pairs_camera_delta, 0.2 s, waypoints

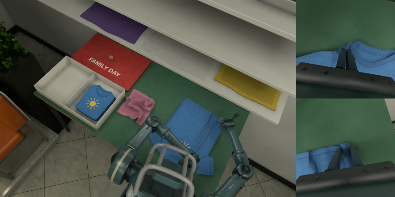R 530 173 1548, 19 8 98, 80 56 -20, 27. L 231 438 1383, -5 50 87, -81 -53 26, 4. Base. Camera 1420, 5 -49 -87

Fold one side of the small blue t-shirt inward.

R: position x=-6 y=-3 z=+3 rotation rx=-0.4 ry=-0.2 rz=-0.1 grip=-15 | L: position x=+1 y=+1 z=+2 rotation rx=-0.1 ry=-0.1 rz=-0.5 grip=-1 | base forward=+0 left=+0 turn_left=+0.0
